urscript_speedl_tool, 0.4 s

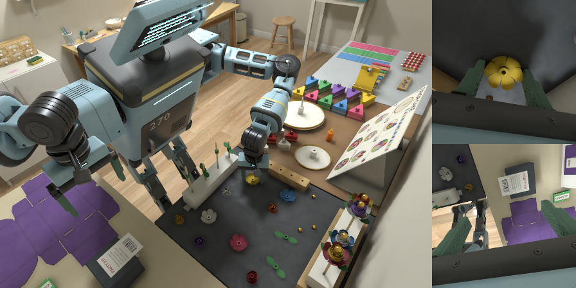R -297 455 346, 0 100 0, -65 0 -76, 110. L 87 802 643, 0 100 0, -98 0 19, 58. Base. Camera 819, -5 68 73, 100 7 0

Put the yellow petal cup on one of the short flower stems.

speedl(in_tool([0.000, 0.000, 0.000, 0.00, 0.00, 0.00]), a=5) # right
rq_move(0) # right
speedl(in_tool([0.000, 0.001, -0.010, 0.00, 0.00, 0.00]), a=5) # left
rq_move(129) # left
set_base([0.000, 0.000, 0.000])
